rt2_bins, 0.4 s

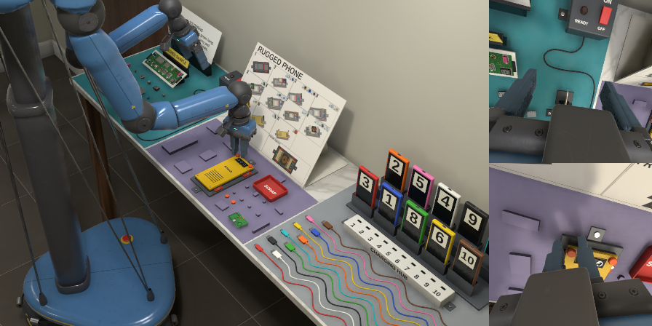R 488 -87 835, 0 0 -100, 78 -63 0, 22. L 402 269 967, 34 6 -94, 45 -89 11, 94. Base. Camera 189 -1775 2235, 14 75 -65, 98 -18 0

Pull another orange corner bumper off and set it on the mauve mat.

0 128 128 128 128 128 128 255 128 128 128 128 128 128 0 128 128 128
